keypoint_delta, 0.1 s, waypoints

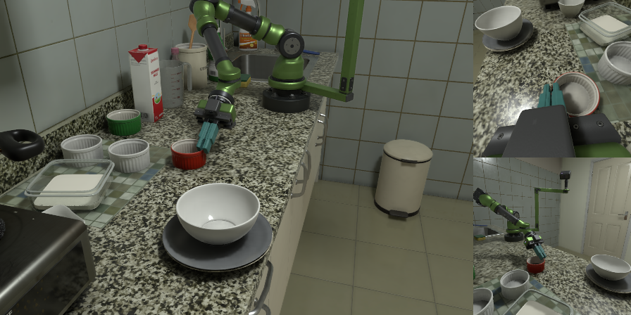R -81 423 911, -29 59 -76, -95 -5 32, 6. Camera 476, 0 45 90, 100 0 0

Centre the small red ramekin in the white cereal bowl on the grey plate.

R500483499495500502506500498
